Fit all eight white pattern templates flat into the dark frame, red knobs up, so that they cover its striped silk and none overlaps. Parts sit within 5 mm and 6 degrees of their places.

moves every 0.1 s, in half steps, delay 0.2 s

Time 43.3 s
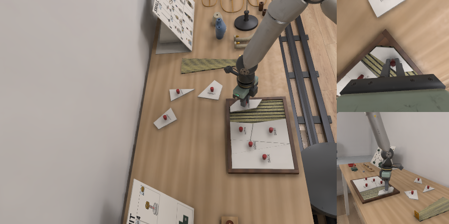C553 R539759442500600500566500576014e577620428

R497504504
R498502501500498500500
hold
hold
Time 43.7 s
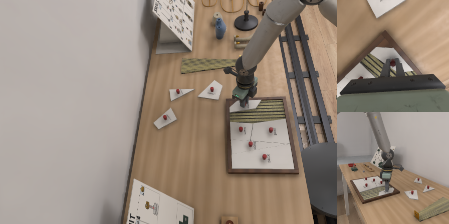C553 R538761443500600500566500575014e577621429

R500500500500500500524
hold
hold
hold
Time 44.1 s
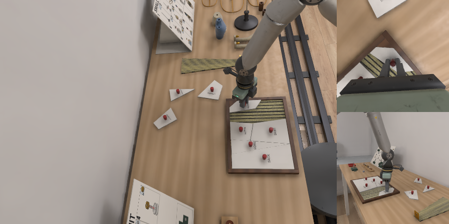C553 R538761443500600500565500576032e576621429

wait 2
R496476500
R483456498501498502500
R445462496502490503500
R408478495505482504500
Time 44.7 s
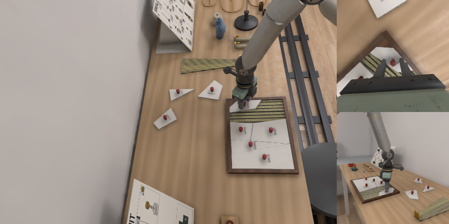C553 R538759443500600500565500576038e578620428

R389492494505478504500
R385498491503478505500
R381500493504476507500
R383500492505476509500
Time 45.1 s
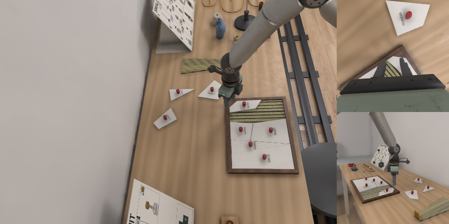C553 R520753441497600502556500583038e575622425

R383500492503478510500
R381502493502478508500
R381500493502476508500
R383500492502476508500
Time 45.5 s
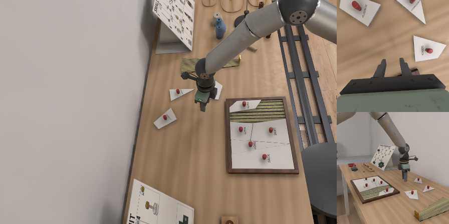C553 R494753440491600504540500592038e565634425

R384502494502478508500
R389506491502480508500
R412510494502484508500
R436516497501488506500
